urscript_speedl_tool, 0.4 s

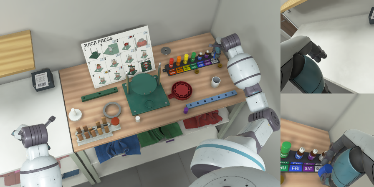R 465 1232 1073, 0 100 0, 16 0 99, 17, tips 21 38 153, 34 76 154, 9 76 154. L -511 1116 448, 0 100 0, 91 0 -41, 119, tips 21 14 152, 30 -130 154, 6 -130 154. Base. Camera 1406, -1 84 54, 100 1 0

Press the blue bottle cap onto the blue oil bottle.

speedl(in_tool([0.153, 0.118, -0.010, 0.00, 0.00, 0.02]), a=5) # right
rq_move(250) # right
set_thumb([0.001, 0.017, -0.007]) # right
set_index([-0.002, -0.008, -0.002]) # right
set_middle([0.001, -0.007, -0.005]) # right
speedl(in_tool([0.000, 0.000, 0.000, 0.00, 0.00, 0.00]), a=5) # left
rq_move(0) # left
set_thumb([0.000, 0.000, 0.000]) # left
set_index([0.000, 0.000, 0.000]) # left
set_middle([0.000, 0.000, 0.000]) # left
set_base([0.000, 0.000, 0.000])
